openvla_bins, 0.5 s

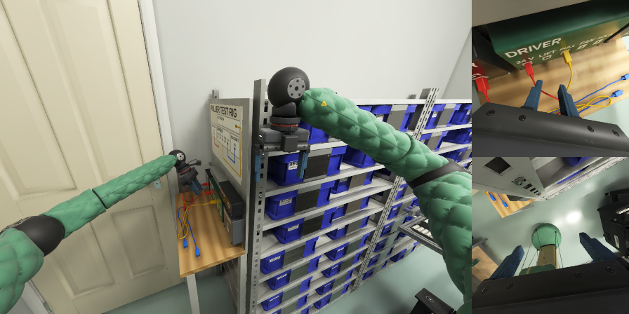R 114 47 418, 0 94 34, 99 -5 15, 110. L -201 182 849, 48 84 23, -17 35 -92, 32. Camera 1456, 0 -94 -34

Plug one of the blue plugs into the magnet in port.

127 128 128 128 128 128 255 145 165 27 128 215 161 74
